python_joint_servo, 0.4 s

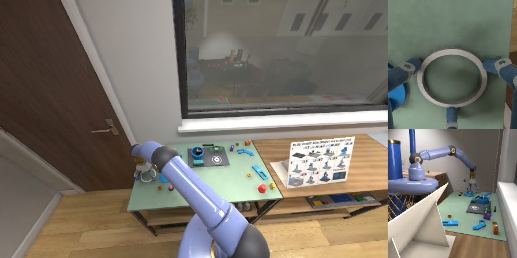R joints -43 69 3 60 -3 51 -5, 493 418 815, 0 0 -100, 65 76 0, 95, tips 0 -56 147, 48 27 146, -48 27 146. Torso joints 592. Base. Camera 24 145 1623, 75 -6 -66, -8 -100 0
arm.servo_j([-0.744, 1.199, 0.045, 1.049, -0.049, 0.896, -0.079])
arm.gripper.move(0.095)
arm.move_thumb(0.000, -0.056, 0.147)
arm.move_index(0.048, 0.027, 0.146)
arm.move_middle(-0.048, 0.027, 0.146)
torso.move(0.592)
base.move(0.000, 0.000, 0.000)

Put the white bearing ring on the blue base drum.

arm.servo_j([-0.681, 1.044, 0.039, 1.177, -0.031, 0.923, -0.072])
arm.gripper.move(0.080)
arm.move_thumb(0.000, -0.050, 0.147)
arm.move_index(0.039, 0.022, 0.146)
arm.move_middle(-0.039, 0.024, 0.146)
